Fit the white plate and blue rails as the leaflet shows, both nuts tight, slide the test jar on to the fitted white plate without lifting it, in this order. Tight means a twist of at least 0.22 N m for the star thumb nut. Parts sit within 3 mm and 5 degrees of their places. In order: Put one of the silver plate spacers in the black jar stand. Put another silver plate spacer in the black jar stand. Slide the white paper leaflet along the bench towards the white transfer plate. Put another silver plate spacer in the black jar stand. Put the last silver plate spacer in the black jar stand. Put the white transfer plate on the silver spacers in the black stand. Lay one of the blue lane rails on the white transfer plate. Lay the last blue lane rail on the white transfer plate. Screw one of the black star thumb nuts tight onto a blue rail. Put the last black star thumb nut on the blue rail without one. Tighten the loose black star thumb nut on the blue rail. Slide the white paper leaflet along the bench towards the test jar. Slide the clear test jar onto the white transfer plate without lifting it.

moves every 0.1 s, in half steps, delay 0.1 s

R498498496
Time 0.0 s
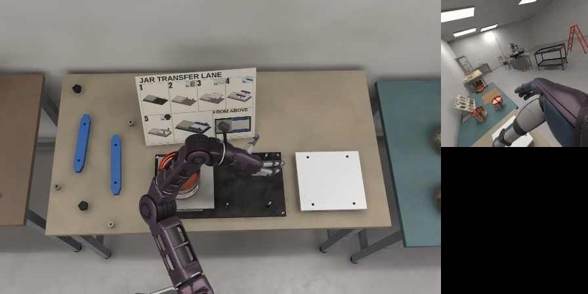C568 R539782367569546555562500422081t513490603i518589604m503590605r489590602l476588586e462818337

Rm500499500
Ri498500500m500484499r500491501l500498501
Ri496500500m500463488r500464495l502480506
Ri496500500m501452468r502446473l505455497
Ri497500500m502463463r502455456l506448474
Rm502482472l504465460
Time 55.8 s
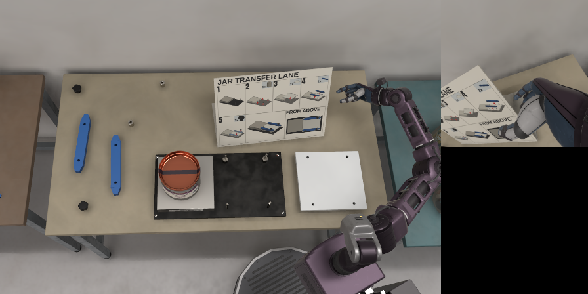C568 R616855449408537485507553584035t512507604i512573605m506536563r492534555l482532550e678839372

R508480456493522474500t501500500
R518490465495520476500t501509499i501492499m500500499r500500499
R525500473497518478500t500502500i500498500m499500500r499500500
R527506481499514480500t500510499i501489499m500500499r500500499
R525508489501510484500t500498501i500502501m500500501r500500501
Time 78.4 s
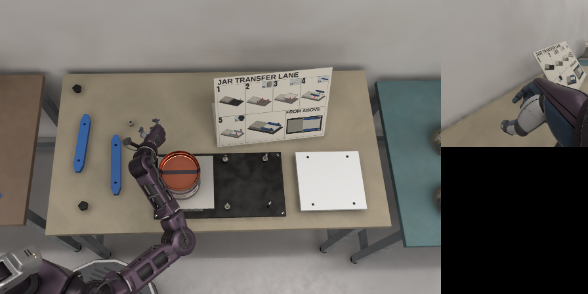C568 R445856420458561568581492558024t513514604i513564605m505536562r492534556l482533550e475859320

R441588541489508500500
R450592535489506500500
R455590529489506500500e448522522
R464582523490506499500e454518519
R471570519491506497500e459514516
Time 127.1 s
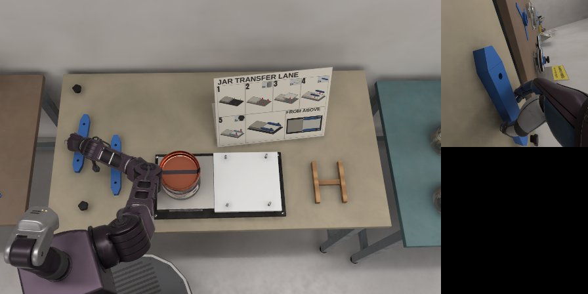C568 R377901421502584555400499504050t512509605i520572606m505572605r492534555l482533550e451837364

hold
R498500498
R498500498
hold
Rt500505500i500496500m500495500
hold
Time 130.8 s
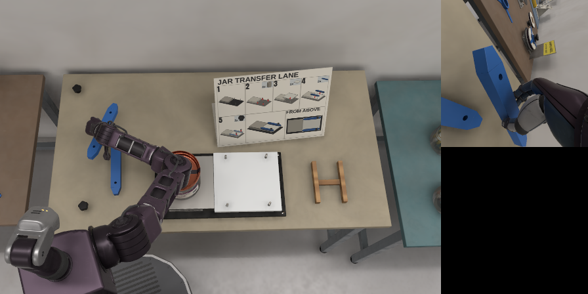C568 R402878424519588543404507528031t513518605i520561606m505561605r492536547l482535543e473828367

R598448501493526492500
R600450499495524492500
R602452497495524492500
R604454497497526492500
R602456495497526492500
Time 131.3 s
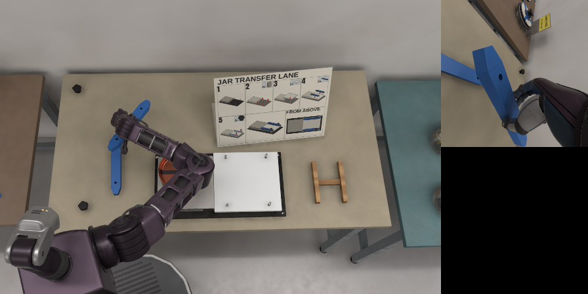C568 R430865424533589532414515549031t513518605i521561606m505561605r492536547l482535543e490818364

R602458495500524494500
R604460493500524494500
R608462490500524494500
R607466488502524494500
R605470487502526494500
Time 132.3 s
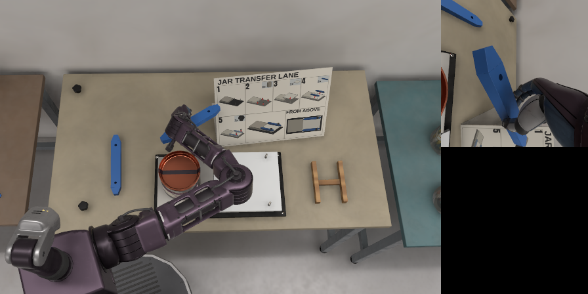C568 R485850419551584515445519581031t513518605i521561606m505561605r492536547l482535543e516790346

R609510478508530495500
R604522475510530497500
R602532473510530497500
R596548471512530499500
R588560472512530499500
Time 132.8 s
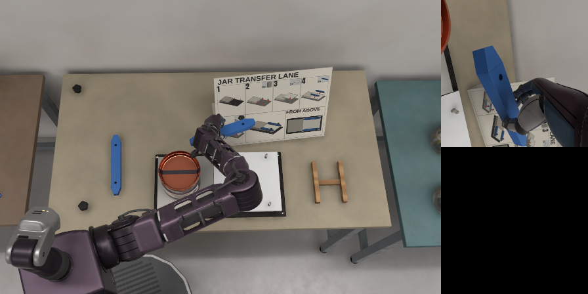C568 R512855413556582508468513594030t513518605i521561606m505561605r492536547l482535543e520778338

R578570470512530501500
R564574473512528501500
R548572477512524501500
R535566480510518501500
R521552484508514501500
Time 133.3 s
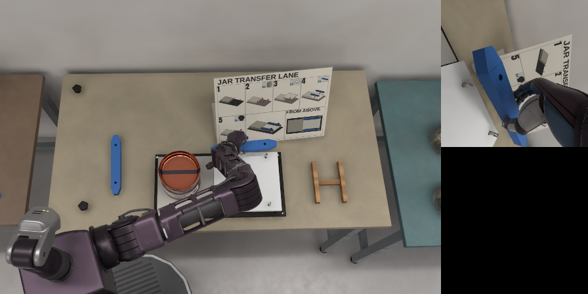C568 R529873406556582503490503599030t513518605i521561606m505561605r492536547l482535543e520783339

R513538489506510502500
R506520494
hold
hold
hold
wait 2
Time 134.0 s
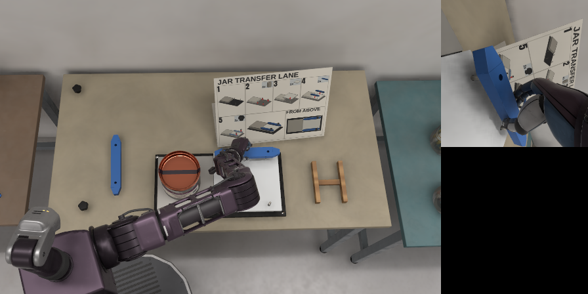C568 R532880404556583503496499600030t513518605i521561606m505561605r492536547l482535543e519789341

Rt504529490i497483495m500486495
R498498500
hold
hold
R496498500
R494498502498500498500
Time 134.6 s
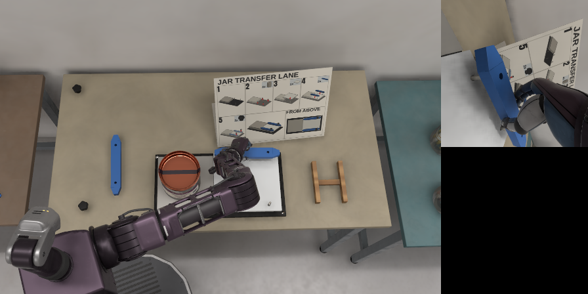C568 R532880405556583503496499600030t514518605i519561606m505560605r492536547l482535543e519789341

R494502502
R496506502
R498508500t501529490m500487495
R498510498
R498510498
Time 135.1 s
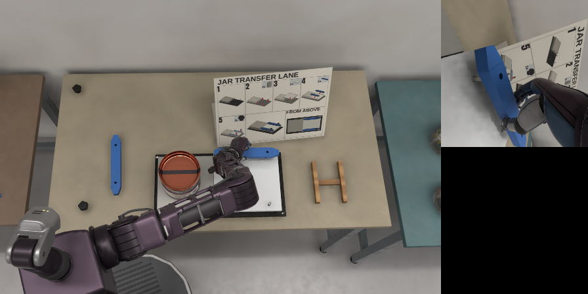C568 R532882405556583502496500600030t514518605i519561606m506560605r492536547l482535543e519790341

R498510498
R498510498
R498510498
R498510500
R498510500
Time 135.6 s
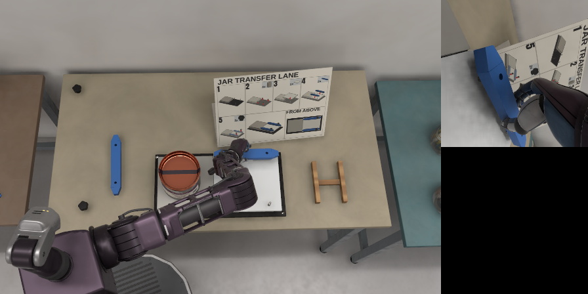C568 R532884405556583502496500600030t514518605i519561605m506561605r492536547l482535543e518793342

R498510500
R496510500
R496510500
R498510500
R498498500t501529490i499484496
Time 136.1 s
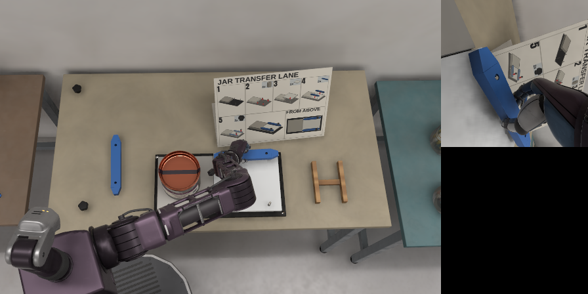C568 R532887405557582502496500600030t513518605i519560605m506560605r492536547l482535543e517795342

hold
hold
hold
hold
hold
Rt503529490
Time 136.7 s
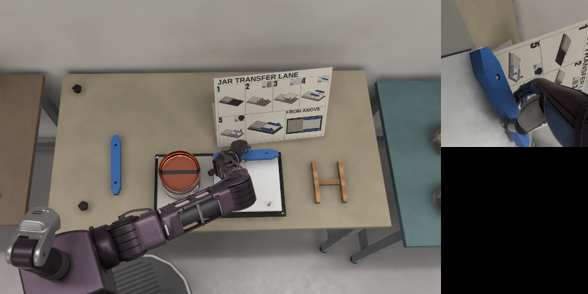C568 R532887405556583502496501600031t513518605i519560606m506560605r492536547l482535543e517795342

R498500500
R498504498
R498506498
R498506500
R498506500
R496506498
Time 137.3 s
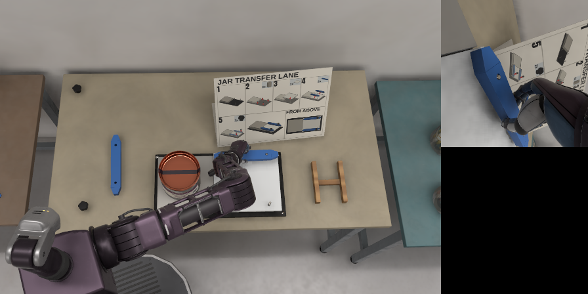C568 R532888405556583502496500600031t513517605i519560606m506560605r492536547l482535543e517796343

hold
R498500500
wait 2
R498500500t501519495i499491498m499492498
R498502500t500503500i500498500m500499500
Rt500498500i500502500m500502500
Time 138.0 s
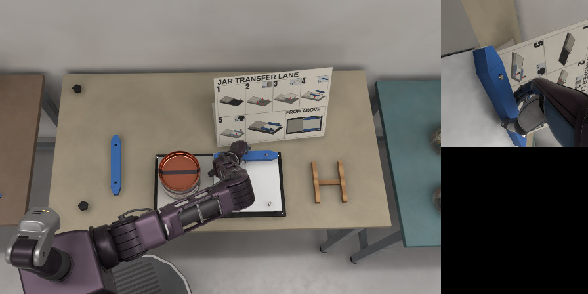C568 R532889405556583502496500600031t513517605i519560606m506560605r492536547l482535543e517797343

R498496498t500497500i500504500m500504500
R498468498t500493500i500508500m500508500r500499501l500500501
R496436500500498500500t500488499i500512499m500512500r500498503l501498502
R484410503498490498500t500492499i500508499m500508500r500499505l500499504
R468400506496482498500t500496500i500504500r500499504
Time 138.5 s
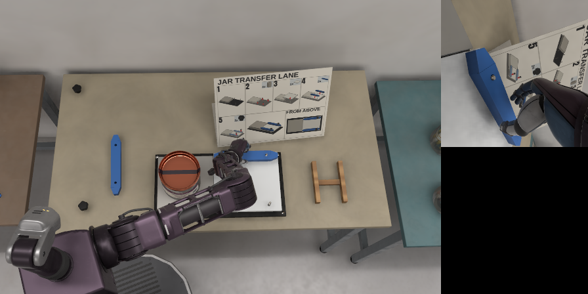C568 R532884405556583502495500600046t513510605i519568606m506568605r492535548l482534543e518792342

R451400511492474499500m499500500l500500502
R439404514490468499500r500500502l500500503
R429414517490464499500t500501500r500500502
R421420518492462499500l500500501
R415428518492460501500r500500502l500500501
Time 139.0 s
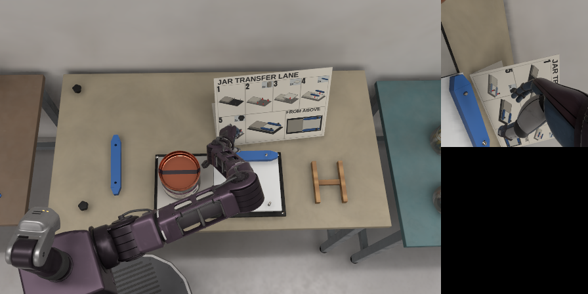C568 R520860408556582510473507596054t513506605i519572606m505572605r492534553l482533548e521775337

R413436516492460501500r500500502l501499501
R409448514492462503500
R403456515492462503500
R399466515494462502500
R397474515494462502500
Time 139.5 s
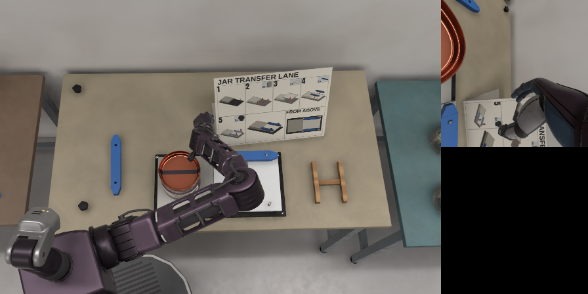C568 R498845413550583523443512581053t513507604i519572606m505572605r492534555l482532550e520769337

R393484514494460504500
R389494512494460504500
R391504512496462504500
R391512512498464506500
R388520510498464506500
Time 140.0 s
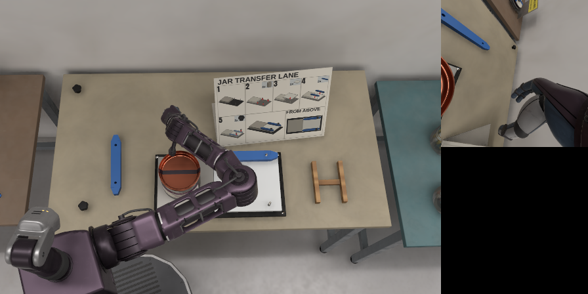C568 R471842416539586533419514558053t513507604i519572606m505572605r492534555l482532550e518784343

R388526508498464506500e455600541
R390532506500466506500
R394536505500468506500
R396542503502468506500
R398546503502468506500
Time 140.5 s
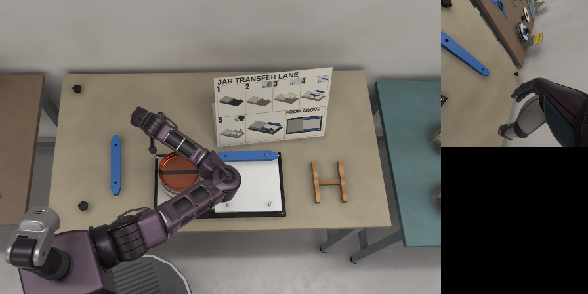C568 R446848419524588541406510534053t513507604i519572606m505572605r492534555l482532550e507809353

R404550501504470506500
R408550498504470506500
R420548498504474506500
R434542497504478506500
R450532498504484504500
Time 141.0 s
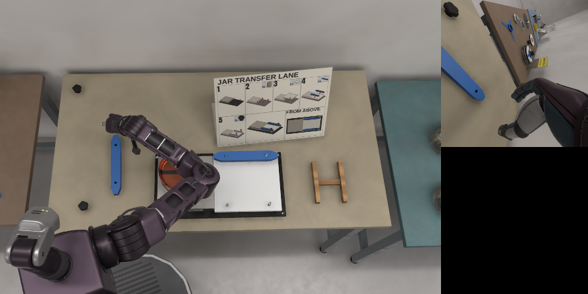C568 R420861420507587548400505506053t513507604i519572606m505572605r492534555l482532550e492823359

R464522497502488502500
R480512497
R492504497
R498500498
hold
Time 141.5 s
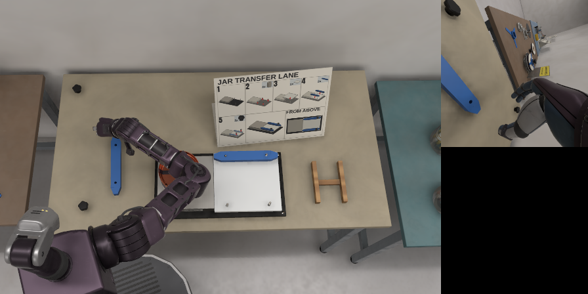C568 R412867420501587550400503497053t513507604i519572606m505572605r492534555l482532550e487827360

hold
hold
hold
R500500496
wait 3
B498502496
B490508483
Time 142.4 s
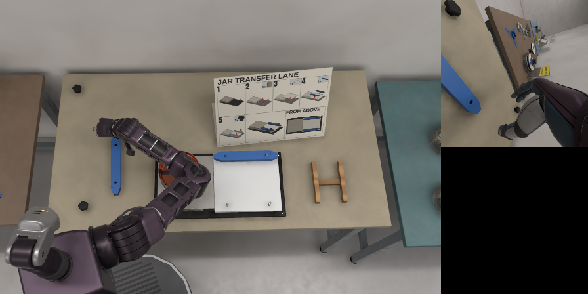C568 R412867419501587550400503497053t513507604i519572606m505572605r492534555l482532550e487827360

B481517465
B473526450
B468531441
B466532437
B469529442
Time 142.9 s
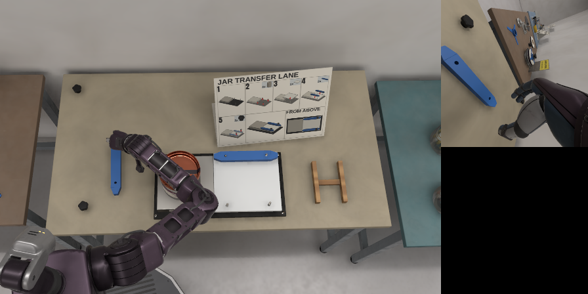C568 R424867408507587549400503509053t513507604i519572606m505572605r492534555l482532550e492827335

B474525451
B482517466
R501504508500500500500 B491509483
hold
hold
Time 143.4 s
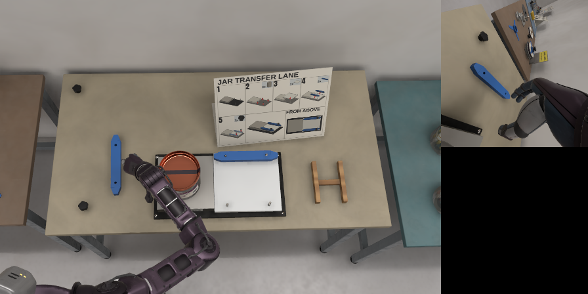C568 R439866386516587548404503527053t513507604i519572606m505572605r492534555l482532550e494827308

hold
hold
hold
hold
hold
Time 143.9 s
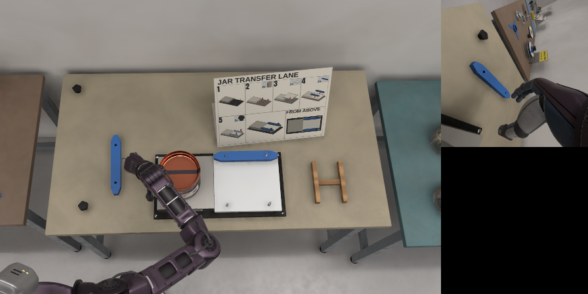C568 R439867387516587547404503527053t513507604i519572606m505572605r492534555l482532550e494827308

hold
R475512501503494501500
R448528505504488500500
R431546509507480502500
R423558512510474503500
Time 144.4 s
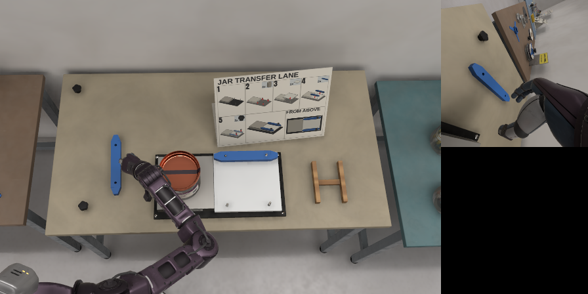C568 R435869388513586549403502523053t513507604i519572606m505572605r492534555l482532550e491829310

R425564512511472502500
R430564508513474501500
R441558503513476501500
R453548501513478499500
R465534498510484498500
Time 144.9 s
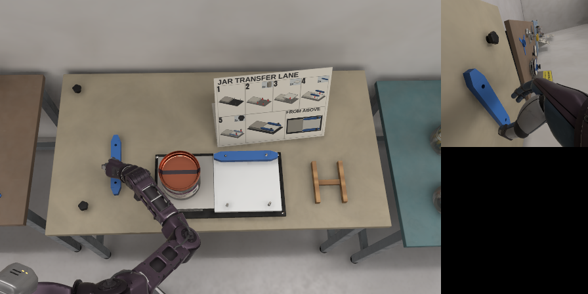C568 R419883391501582558400500503053t513507604i519572606m505572605r492534555l482532550e478836314

R475524497508488499500
R488512496
hold
hold
R497500499
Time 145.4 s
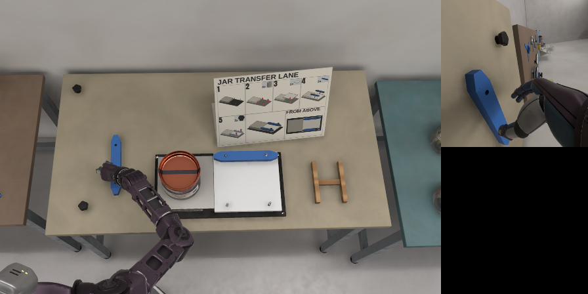C568 R412890391495578563400500492053t513507604i519572606m505572605r492534555l482532550e474838315

hold
hold
R498518511
R495536526
R494544534500498500500
R495540532
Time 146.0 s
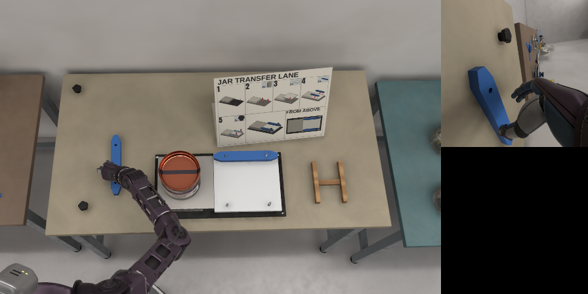C568 R412894393495578563400500492053t513507604i519572606m505572605r492534555l482532550e471838317

R497534525
R498524516
R497512510
hold
hold
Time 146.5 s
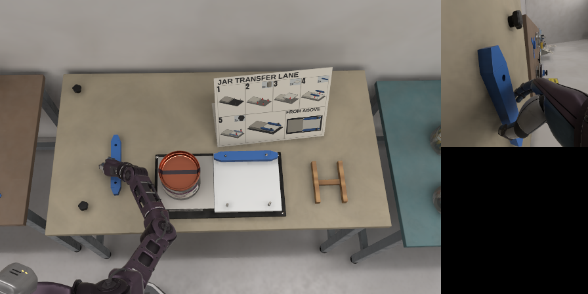C568 R411901399494578562400500491053t513507604i519572606m505572605r492534555l482532550e461840320

hold
Rt500505500i501497500m500495500
hold
Rt500505500i500496500m500495500
Rt500504500i500496500m500495500
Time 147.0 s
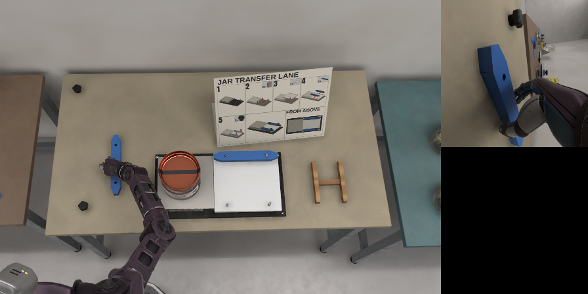C568 R411901399494578563400500491048t513510605i520570606m505569605r492534555l482532550e461839320

Rt500504500i500496500m500495500
Rt500504500i500495500m500495500
Rt500504500i500495500m500495500
Rt500504500i500494500m500495500
Rt500499500i500494500m500495500
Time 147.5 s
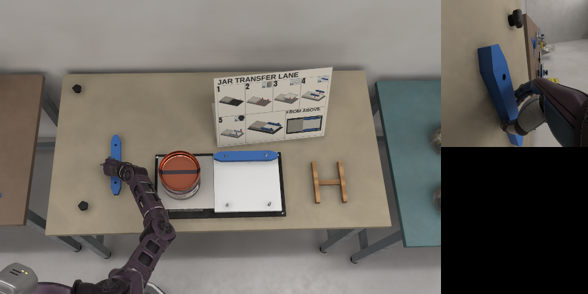C568 R411901399495578563400500491036t513515605i520564606m505562605r492534555l482532550e461839320

Ri500494500m500501500
Rt500505499i500497499m500498499
Rt501519496i499493498m500494498r500500498l500501499
R499492498t502525494i499491497m500489497l500500498
R499480498m500490497r500500497
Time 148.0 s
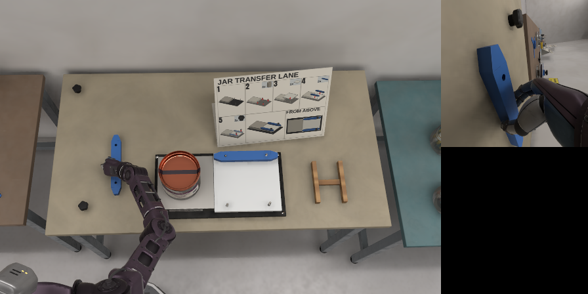C568 R411901399495578563400500491032t513516604i520560605m505560605r492534555l482533549e461839320

R497464499500502500500t501523494i499488497m500489496l501500498
R497452499m499488496r500500498l501501498
R499450496t501525493i498487497r500500498
R499456498t502528491i498486496m499486495r500500498l500500498
R497468499t502530490i498485496r500500498l500500498
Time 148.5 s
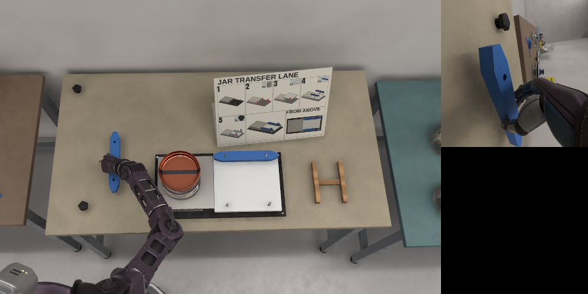C568 R411893399495578562400500492031t513516604i520559605m505559605r492534552l483533546e466837321

R497484499m500486495r500500498
Rr500500498l500500498
hold
hold
R512468493496506500500m499485494r499501499l500501499
R527438487491514499500
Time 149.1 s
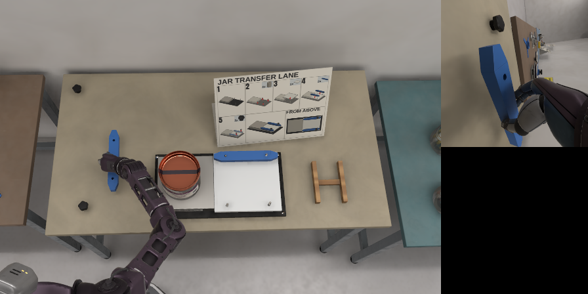C568 R411890399495578562400500492031t513517604i520560605m505560605r492534549l482533544e468836321

R545414483489520498500
R555404481488524496500
R565402479488526496500r500501499l500501500
R570406475488528496500
R577414472487528494500
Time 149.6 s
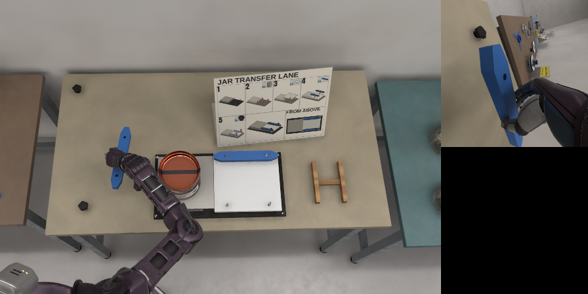C568 R421873396505583556400502506031t513517604i520560605m504559605r491534548l482534543e483828319

R581420471489528494500
R587428471491530493500
R593436469493530492500
R598444466493530492500
R600452466495532493500
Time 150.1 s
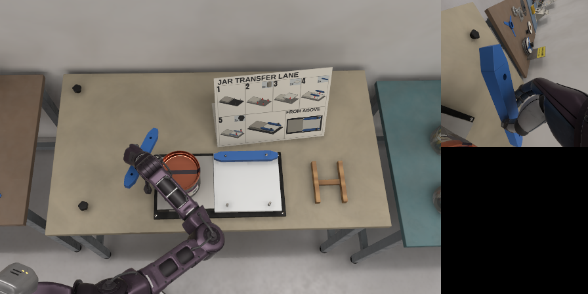C568 R442853389522587545405508530031t513517604i520560605m504559605r491535547l482535543e498817312

R604462464495534493500
R606472463497534493500
R606480463499534492500
R608490463501534491500
R608500463503534490500
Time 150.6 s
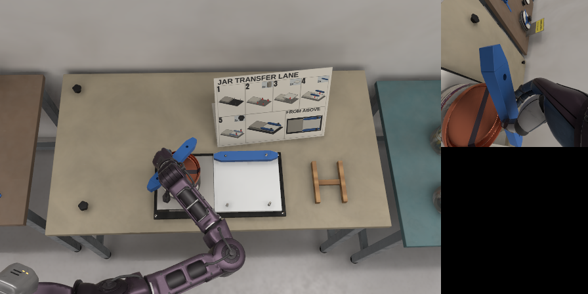C568 R469844380538586534418514555031t513517604i520560605m504559605r491535547l482535543e511805299

R607510465503536490500
R605520466505538492500
R605532466508538493500
R600542466509538495500
R597552467509538495500
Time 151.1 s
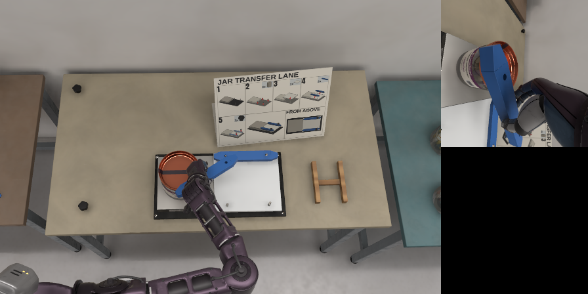C568 R499847371553582522443516580031t513517604i520560605m504559605r491535547l482535543e518790285

R591560469510538494500
R584568472513538495500
R575578473514538497500
R566582477514538497500
R553578482512534498500
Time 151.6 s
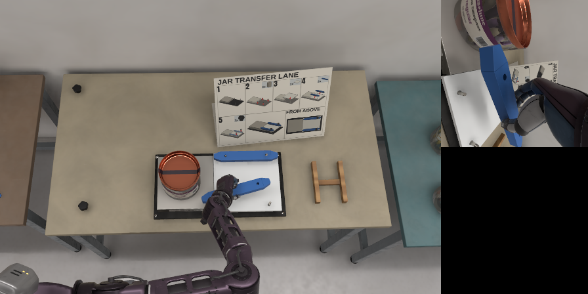C568 R522863363561578510472509596031t513517604i520560605m504559605r491535547l482535543e518789283

R542570486512528498500
R528554489510522498500
R518540491506516500500
R507522497
R501508497502502499500
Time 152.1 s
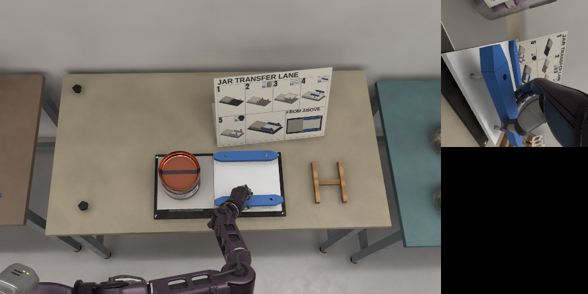C568 R533878359564577503493501600031t513517604i520560605m504559605r491535547l482535543e516801284

hold
Rt501529490m501485494r500501500
hold
R496498501
hold
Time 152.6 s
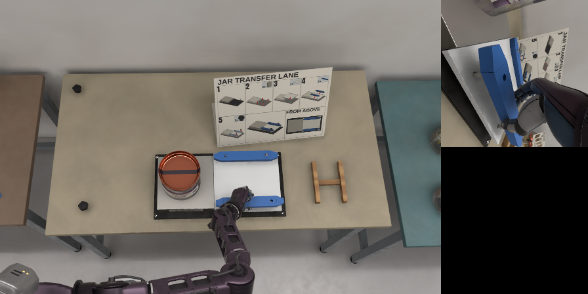C568 R533880359564577503495500600030t513517604i520559605m506559605r492536547l482535543e516802284

R496498501500502500500
R495500504503502501500
R494504502
R496508501
R497510499
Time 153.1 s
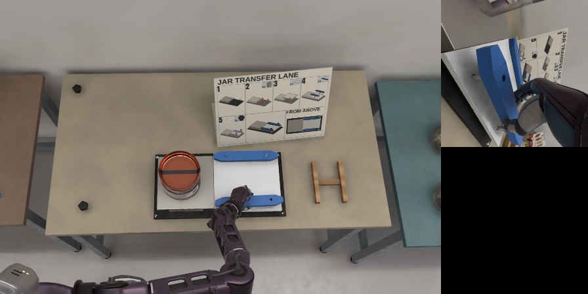C568 R533880360563577503496499600030t512517604i520559605m506559605r492536547l482535543e516803284

R497510499
R497510499
R497510499
R498510501t503530490m498485494e497504510
R497512499e497506508
